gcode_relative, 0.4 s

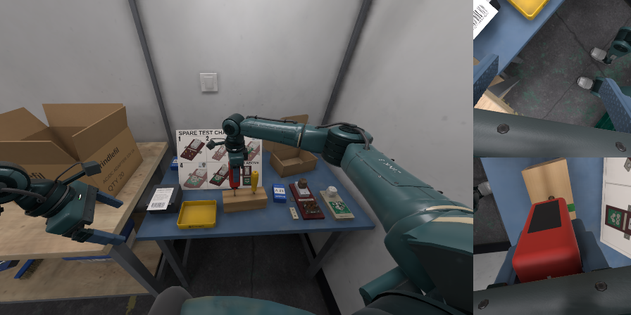R 547 -178 990, -2 0 -100, 98 -21 -2, 42. L 432 182 1042, 10 -44 -89, -98 -22 0, 110. Camera 112 -29 1411, 76 -27 -59, -33 -94 0

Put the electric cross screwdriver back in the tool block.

T1 G91 G1 X0.6 Y0.3 Z-20.2 A0.0 B0.0 C0.0 S31.8
